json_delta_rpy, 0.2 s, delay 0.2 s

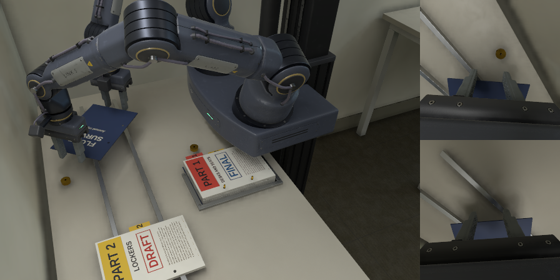R 401 -138 840, -2 -2 -100, -73 68 0, 47. L 561 34 838, 0 1 -100, 73 -68 -1, 46. Base. Camera 540 849 1510, -32 -69 -65, -91 42 0

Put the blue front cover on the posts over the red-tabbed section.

{"right": {"position": {"x": -0.5, "y": 0.9, "z": 0.1}, "rotation": {"roll": -0.2, "pitch": 0.0, "yaw": -0.1}}, "left": {"position": {"x": 0.7, "y": 1.1, "z": 0.2}, "rotation": {"roll": -0.4, "pitch": 0.2, "yaw": -0.4}}}
